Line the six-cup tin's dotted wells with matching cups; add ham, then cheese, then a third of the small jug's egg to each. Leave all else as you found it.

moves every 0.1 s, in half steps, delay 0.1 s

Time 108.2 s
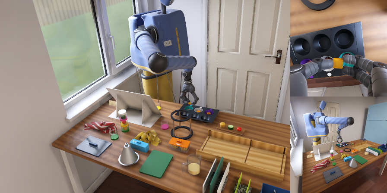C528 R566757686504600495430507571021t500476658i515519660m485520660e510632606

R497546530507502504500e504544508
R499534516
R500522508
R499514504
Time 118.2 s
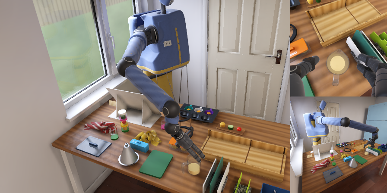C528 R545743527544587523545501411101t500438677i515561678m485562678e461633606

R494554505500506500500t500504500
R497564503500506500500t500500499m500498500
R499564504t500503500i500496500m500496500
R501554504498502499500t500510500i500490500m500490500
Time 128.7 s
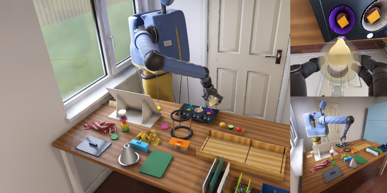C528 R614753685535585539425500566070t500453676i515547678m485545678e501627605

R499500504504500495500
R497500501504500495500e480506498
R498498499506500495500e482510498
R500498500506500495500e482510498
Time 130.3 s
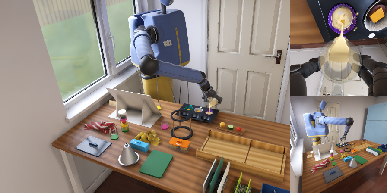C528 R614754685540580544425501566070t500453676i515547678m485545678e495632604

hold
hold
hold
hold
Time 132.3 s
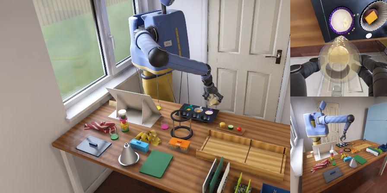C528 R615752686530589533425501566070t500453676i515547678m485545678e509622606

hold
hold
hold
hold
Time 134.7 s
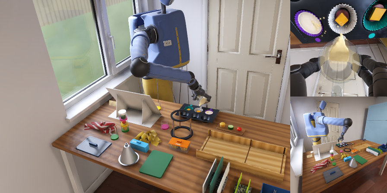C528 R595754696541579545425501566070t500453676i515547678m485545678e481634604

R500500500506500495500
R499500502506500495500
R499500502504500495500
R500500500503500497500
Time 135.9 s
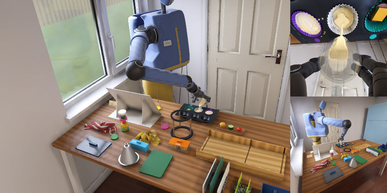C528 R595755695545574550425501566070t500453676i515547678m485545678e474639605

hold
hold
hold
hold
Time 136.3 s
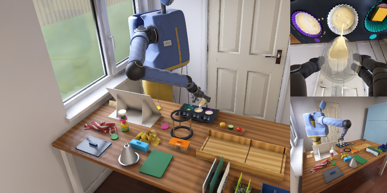C528 R595755695545574550425501566070t500453676i515547678m485545678e473639605

hold
hold
hold
hold
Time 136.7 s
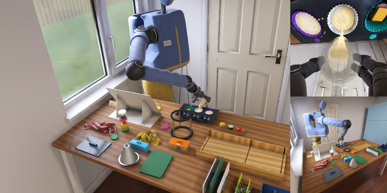C528 R595755695545574550425501566070t500453676i515547678m485545678e474639605

hold
hold
hold
hold
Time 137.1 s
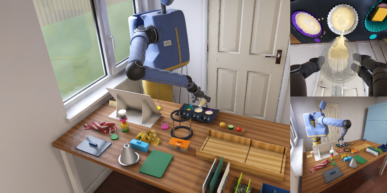C528 R595755695545574550425501566070t500453676i515547678m485545678e474639605

hold
R501496503
R503494505496500505500
R504492508491500508500e535472496
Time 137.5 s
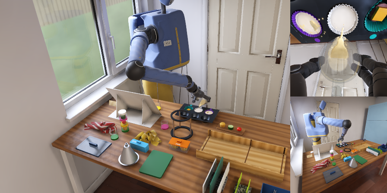C528 R595755695545574550425501567070t500453676i515547678m485545678e474639605

R506490508486500510500e549466497
R506490506485500514500e556462496
R504490508488500513500
R502492507491500508500
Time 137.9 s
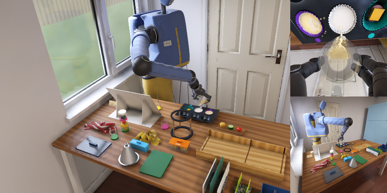C528 R596753696538582542425500566070t500453676i515547678m485545678e484632604

R501496504
R499496502497498501500
hold
hold
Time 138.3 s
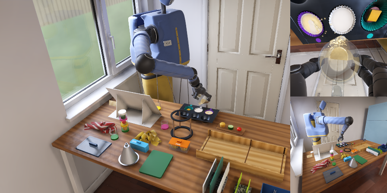C528 R596753696536584540425501566070t500453676i515547678m485545678e489629604

hold
hold
hold
hold
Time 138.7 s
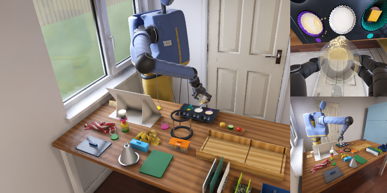C528 R596753696536585540425501566070t500453676i515547678m485545678e490629604

hold
hold
hold
R493498508
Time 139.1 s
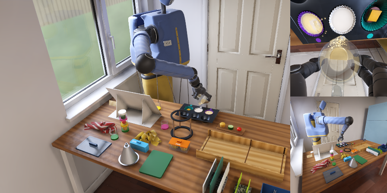C528 R596753696536584540425501566070t500453676i515547678m485545678e489629604

R481498515
R463498524
R451496531
R444498537503500499500e452510500
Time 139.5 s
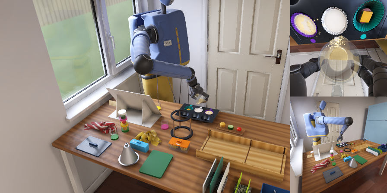C528 R590753700536584540425501566070t500453676i515547678m485545678e486630604

R445498535
R453500529505500497500
R467502519508500494500
R480502510511500491500
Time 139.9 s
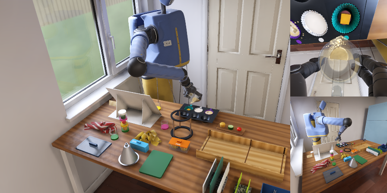C528 R579753706538583542425500566070t500453676i515547678m485545678e477633604

R489502501511500491500
R497504497509500490500
R499502497509500492500
R499500502506500494500
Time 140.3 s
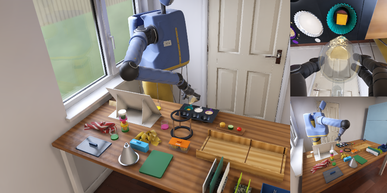C528 R577754706543576549425500566070t500453676i515547678m485545678e462640606

R500500500506500495500e461524511
R500500500506500495500e458528512
R498500499506500495500e460526513
R498500499504500495500e467518511
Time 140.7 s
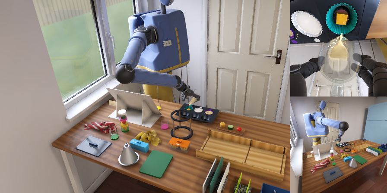C528 R577755706546572552425500566070t500453676i515547678m485545678e455645608

R497500501504500495500e472514510
R499500502504500495500
R499500502503500497500
R499498502505500497500
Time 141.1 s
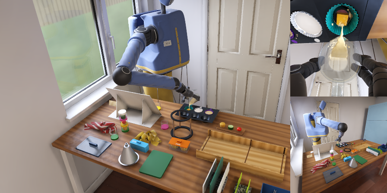C528 R576755706548569554425501566070t500453676i515547678m485545678e451648610

hold
R500496500
R500496500501500498500
R500496500503500497500
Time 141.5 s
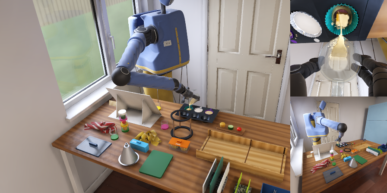C528 R576755705549568555425501566070t500453676i515547678m485545678e450648610

hold
hold
R499496502503500499500
hold
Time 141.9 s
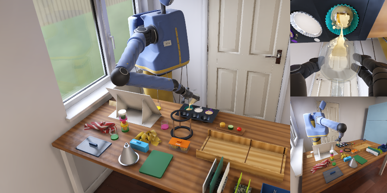C528 R576755705550566556425500566070t500453676i515547678m485545678e449649610

R499496502501500498500
R499496504503500497500
hold
R499496502503500497500
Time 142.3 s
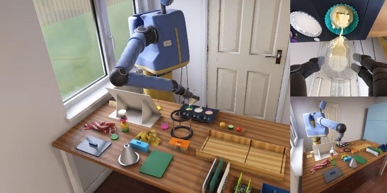C528 R575755705551564558425500566070t500453676i515547678m485545678e447649611

R500496500
R498496499503500497500
R500496500503500497500
R499498502503500497500
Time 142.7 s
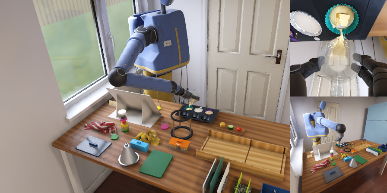C528 R575754705552562559425500566070t500453676i515547678m485545678e445650612

R499496502503500497500
R500496500503500497500
R500496500503500497500
R498496499505502497500
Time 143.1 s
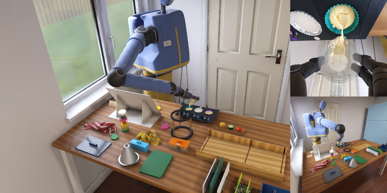C528 R575754705554559561425501566070t500453676i515547678m485545678e442651613

R498496499506502495500
R496494499506500494500
R496494499506500494500
R496494499509500492500
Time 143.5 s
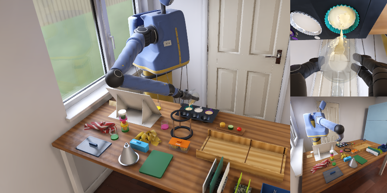C528 R574753704556554563425501567070t500453676i515547678m485545678e438652614

R496496499509500492500
R497496497509500492500
R497494497509500490500
R496494499509500490500
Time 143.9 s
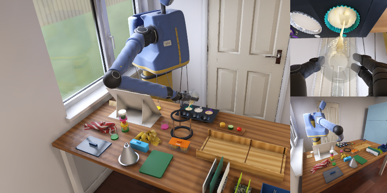C528 R574752703559545566425501566070t500453676i515547678m485545678e434655616

R496494499509500492500
R496496499508500496500e492500504
R500498500505500497500
R501498503
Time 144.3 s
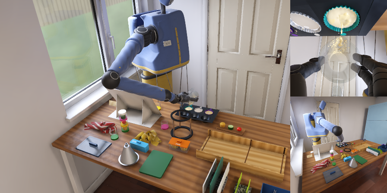C528 R573752702561540569425500566070t500453676i515547678m485545678e432655617

hold
hold
hold
hold
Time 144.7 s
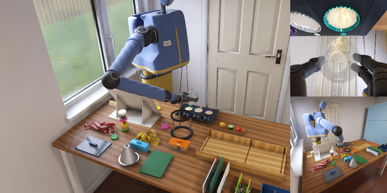C528 R573752702561539569425500566070t500453676i515547678m485545678e432656617

hold
hold
hold
hold
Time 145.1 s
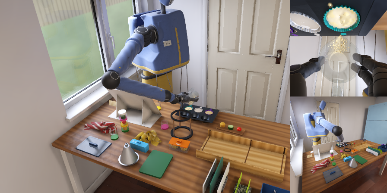C528 R573752702561539569425500566070t500453676i515547678m485545678e432656617

R503496505494500505500
R506494508489500509500
R511492512480500517500
R512492514471500525500
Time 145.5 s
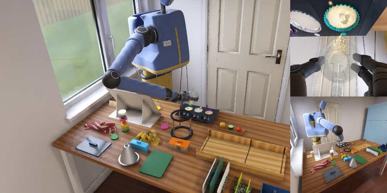C528 R573752703559546566425500567070t500453676i515547678m485545678e434654616

R513490519468500530500
R515490519465500531500e598444462
R513492519466498529500
R512492516471500526500
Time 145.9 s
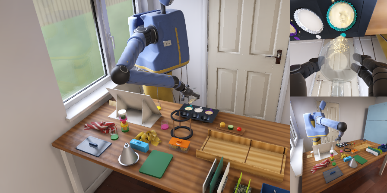C528 R576751706547572552425501567070t500453676i515547678m485545678e450645610

R512488502481504519500
R511484485491508510500
R515476467496514505500
R521468452496520507500e499458497
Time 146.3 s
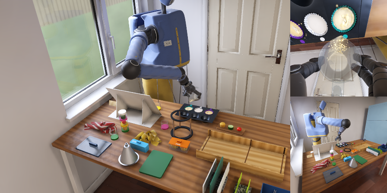C528 R579748702540582540430500571070t500453676i515547678m485545678e466635605

R534458433495528509500e503442497
R542452421493534510500e507438498
R545446409492540512500e513434500
R545442403492544512500e518424502
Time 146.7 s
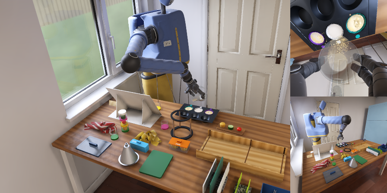C528 R586740687542586528446499584070t500453676i515547678m485545678e468626605

R539446403494544513500e516430503
R530454405495546515500e518440503
R518464409497546516500e517448505
R510472415499548516500e513454504
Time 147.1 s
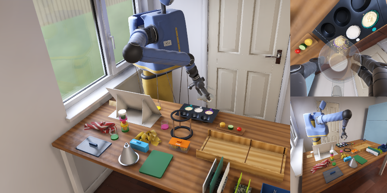C528 R594729662539592509482497598070t500453676i515547678m485545678e474608606

R497480422502550515500e511466505
R488488425502550515500e507474504
R480494429503550518500e503478503
R478496430505550518500e503480503
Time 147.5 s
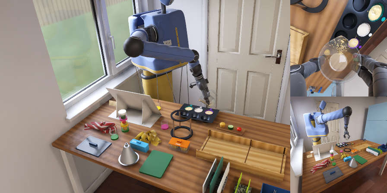C528 R592726647530595500516495599070t500453676i515547678m485545678e475602606

R478498430505550516500e505484504
R478496428503550516500
R476498430505550518500
R476498430505550518500
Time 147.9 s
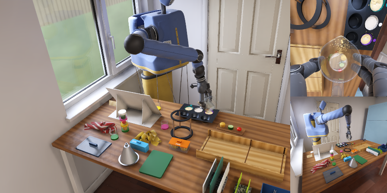C528 R585726628515599495556495582070t500453676i515547678m485545678e477598607

R477498428508548515500
R475496425508550513500e496504499
R472498422511550512500e494508498
R475496421512548508500e488512498
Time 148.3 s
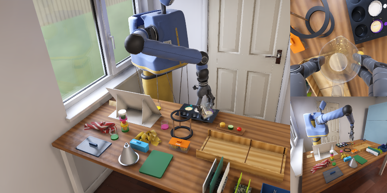C528 R579726611504600499583497555070t500453676i515547678m485545678e477598607

R473496418513548506500e480516498
R472496416513550504500e478522497
R472496416514550502500e476526497
R471496418516550501500e478526497
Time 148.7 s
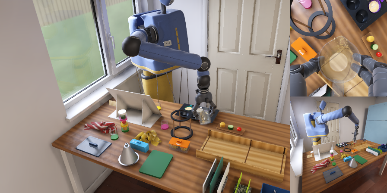C528 R573726592503599510598495520070t500453676i515547678m485545678e472602607

R469496417516550501500e484528497
R470496415515548500500e490528497
R470498415515548500500e495530496
R469500417515550500500e501528496
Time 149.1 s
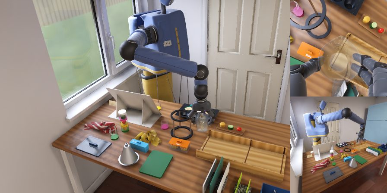C528 R567727575507598520599496486070t500453676i515547678m485545678e469606606

R467504416515550498500
R465510418513548498500
R461518418512548495500
R458524420513550493500
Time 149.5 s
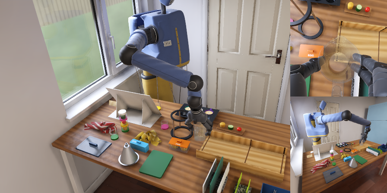C528 R558730554519594528584499446070t500453676i515547678m485545678e467615606

R456532421511550491500
R457538424510548488500
R459544431508544488500e485558502
R464546441505540489500
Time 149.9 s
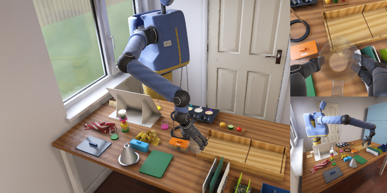C528 R549739536536589527559500419070t500453676i515547678m485545678e462627606

R474550454504532493500
R481554467502524494500
R490556480501514496500
R494554492499508497500
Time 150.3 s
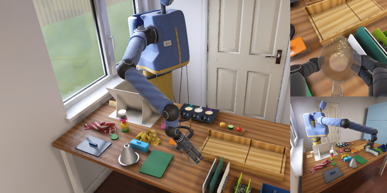C528 R544751528545587523543502410070t500453676i515547678m485545678e462638606

R502548501
R501542504
R503532505
R503524505
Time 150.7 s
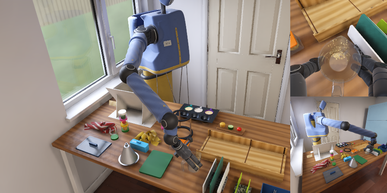C528 R544761527545587521541501409070t500453676i515547678m485545678e463643607

R501514504
R501508504
R499504504
R501502504
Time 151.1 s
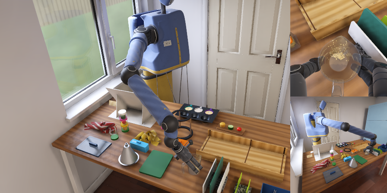C528 R544765527545587521541500409070t500453676i515547678m485545678e465646607

Rt500515498i500486498m500488498
hold
hold
hold
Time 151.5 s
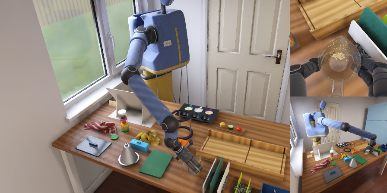C528 R544765527545587521541500409070t500453676i515547678m485545678e465647607

hold
R498494506
hold
hold
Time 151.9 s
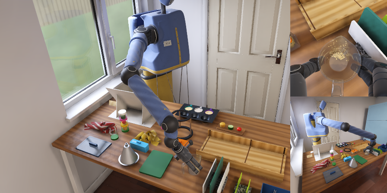C528 R544765527545587521541500409070t500453676i515546678m485545678e465646607

hold
hold
Rt500510499i500491499m500492499
Rt500502500i500498500m500498500
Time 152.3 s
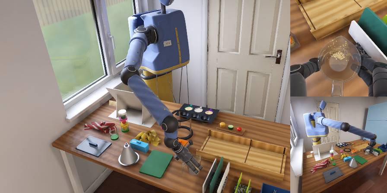C528 R544765527545587521541500409071t500452676i515546678m485545678e465646607

Rt500499500i500501500m500501500
Rt500498500i500503500m500503500
Rt500497500i500504500m500504500
Rt500495500i500505500m500506500
